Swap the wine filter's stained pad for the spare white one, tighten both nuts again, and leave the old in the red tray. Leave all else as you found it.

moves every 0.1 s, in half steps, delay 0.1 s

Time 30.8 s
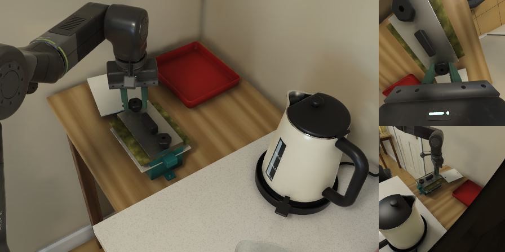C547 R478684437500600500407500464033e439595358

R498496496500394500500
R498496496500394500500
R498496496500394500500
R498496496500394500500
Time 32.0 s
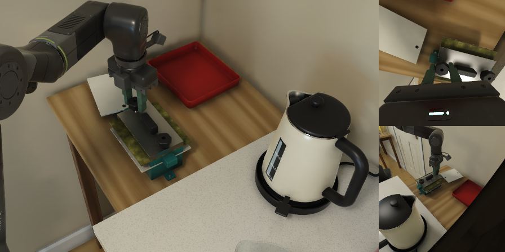C547 R478683437500600500585500447033e439595357

hold
hold
R496478496499504501500
R493460496499510501500
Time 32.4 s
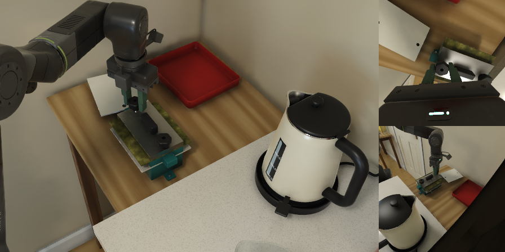C547 R478681437500600500586500448033e439594357

R479464494500528500500
R462484494500548500500
R445504495500572500500
R433520492500594500500
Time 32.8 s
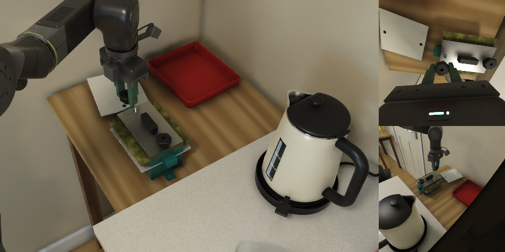C547 R471678436500600500563500422033e435592354

R426528491500606500500
R426532491500612500500
R436546492500616500500
R452562493500616500500
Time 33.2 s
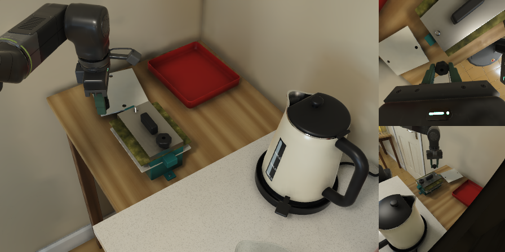C547 R456686435500600500485500401033e429591353

R470570494500610500500
R484570496500600500500
R493564496500574500500
R497558497500544500500
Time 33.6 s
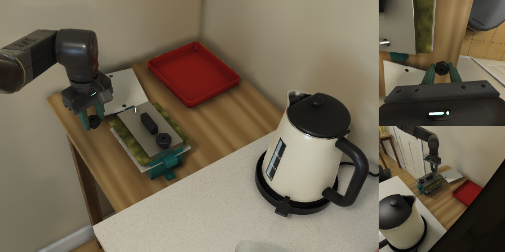C547 R451701434500600500423500436033e428594359

R497542497501520501500
R499528499
R500512497
hold
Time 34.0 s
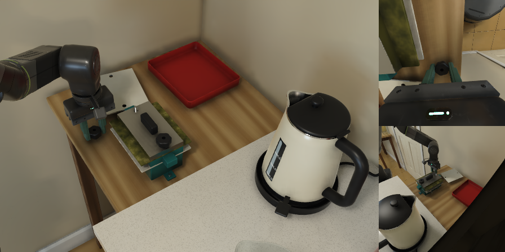C547 R451708434500600500418500443033e428596362

hold
R499498499500500500515
hold
hold
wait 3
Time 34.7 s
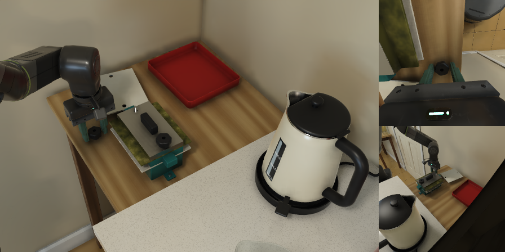C547 R451708434500600500418500443048e428596362

hold
hold
R500476497
R500448497
R505418494
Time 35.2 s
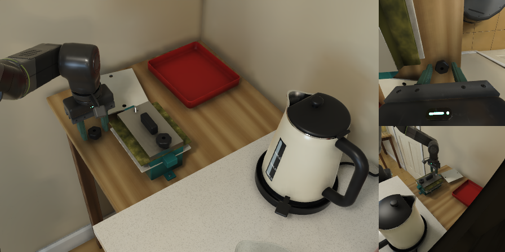C547 R451703434500600500418500443048e428594359

R514402491500504500495
R532406480500522500500
R547420473500546500500
R547446473499576499500
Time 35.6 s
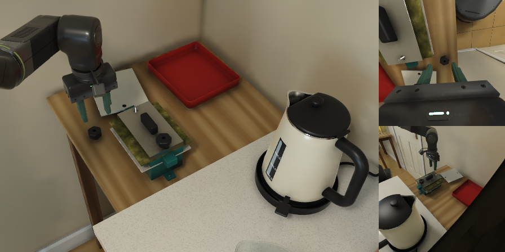C547 R458684431500600501409500458048e430589350

R542470476499600499500
R537484477500612500500
R539486476500614500500
R539488476500614500500
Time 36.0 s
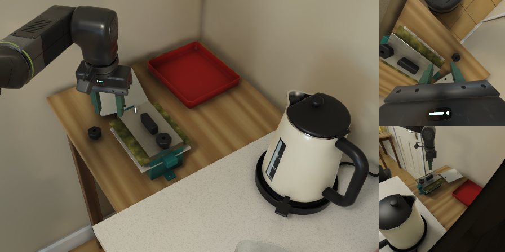C547 R467679426500600500407500536043e433587346

R537490477500614500500
R537490477500616500500
R539490476500616500500
R539490476500614500500
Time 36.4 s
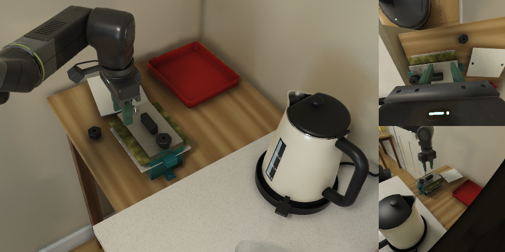C547 R475677421500600500468500595043e436586343

R536490476500614500500
R537490477500614500500
R539490476500614500500
R537490477500614500500
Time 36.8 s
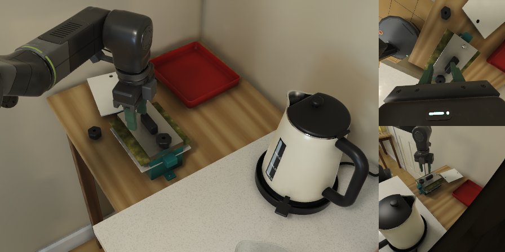C547 R484675416500600500551500586043e439586341

R537490477499614499500
R537492477499612499500
R536494479500608500500
R533504479500592500500
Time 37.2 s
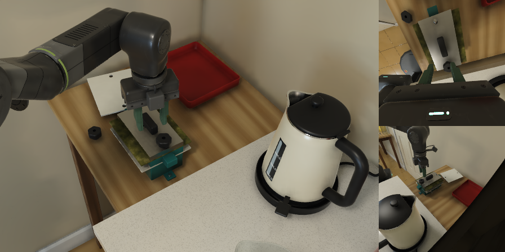C547 R493674412500600500598500520043e442586340

R529516481500572500500
R518530487500544500500
R505540494501520499500
R501542499
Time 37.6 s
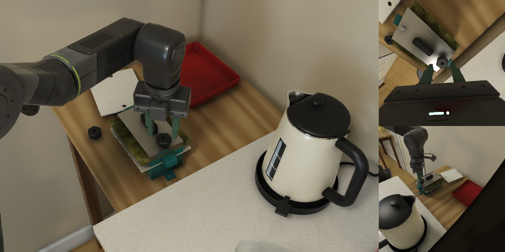C547 R497680409500600500598500483043e444587341

R500534497499502499483
R500520497
R499506499
hold
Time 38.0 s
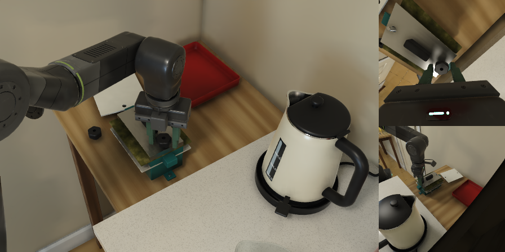C547 R497685409500600500598500482043e445588343

hold
hold
hold
R499498499501500499492
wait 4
R499498499500450500500
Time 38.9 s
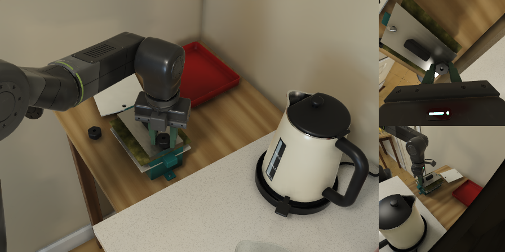C547 R497685409500600500598500482033e445588343

R499498499500402500500
R499498499500384500500
R499498499501382501500
R497498497501382501500
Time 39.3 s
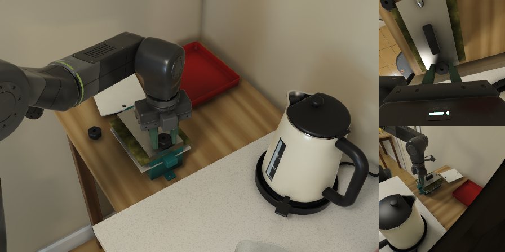C547 R497685409500600500581500558033e445588343

R497498497500384500500
R497498497500384500500
R497498497500382500500
R496498496500382500500
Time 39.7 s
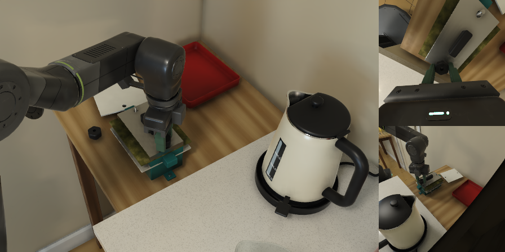C547 R498685410501600500507500600033e445588343

R496498496500384500500
R496498496500384500500
R496498496500382500500
R497498494500382500500
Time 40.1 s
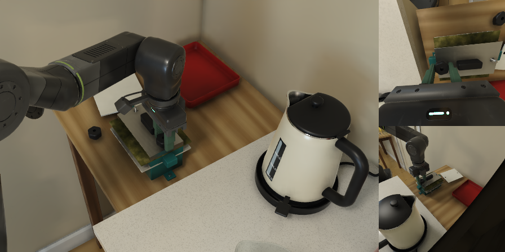C547 R497685410500600501427500569033e445588343

R497498494500384500500
R497498494500384500500
R497498494500382500500
R498498493500382500500
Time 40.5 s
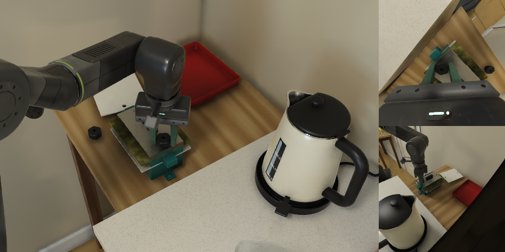C547 R497685410500600501401500487033e445588343

R498498493500384500500
R498498493500384500500
R500498494500384500500
R500498494500382500500
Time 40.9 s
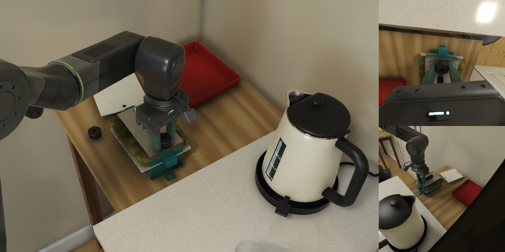C547 R497685410500600500446500416033e445588343

R500498494500382500500
R500498494500384500500
R501498496501384499500
R501498496501382499500
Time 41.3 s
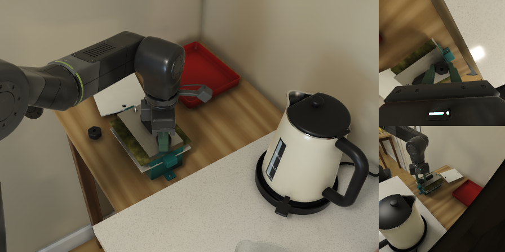C547 R497685410500600500531500405033e445588343

R500498497500390500510
R500498497500432500500
R500498497501476499500
hold
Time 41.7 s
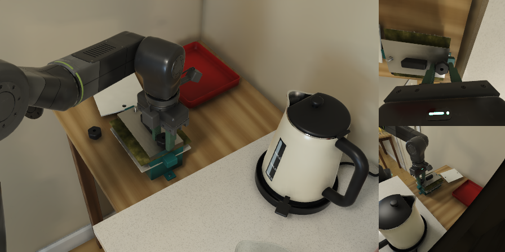C547 R497685409500600500575500434033e445588343

hold
hold
hold
R499498499
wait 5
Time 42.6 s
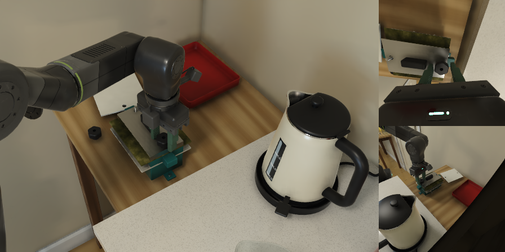C547 R497685409500600500575500433043e445588343

R499500499
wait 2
R499498499
R499498499500508500500
R499498499500550500500
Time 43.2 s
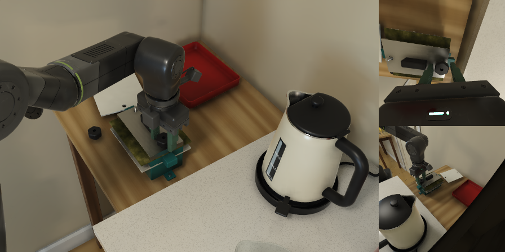C547 R497685409500600500573500432043e445588343

R499498499500594500500
R499498499500612500500
R499498499500616500500
R499498499500618500500
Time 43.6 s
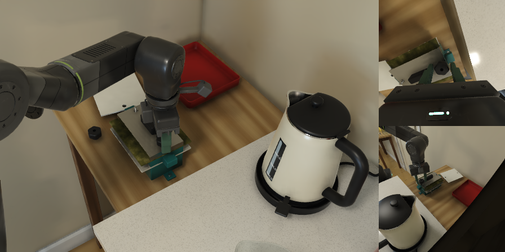C547 R497685410500600500504500400043e445588343

R499498499500618500500
R499498499500618500500
R499498499500618500500
R499498499500616500500
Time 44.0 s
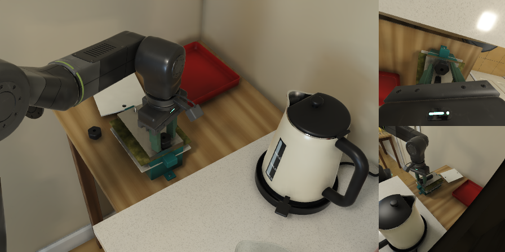C547 R497685410500600500425500434043e445588343

R499500499500616500500
R500500497500618500500
R500498497500618500500
R499498499500618500500
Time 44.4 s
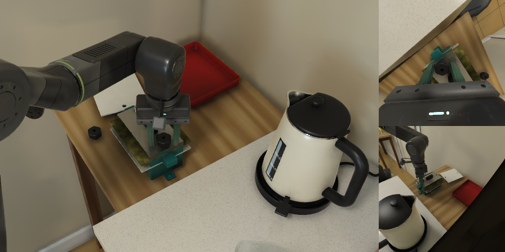C547 R497685410500600500401500516043e445588343

R499498499500618500500
R499498499500618500500
R499498499500616500500
R497498497500616500500
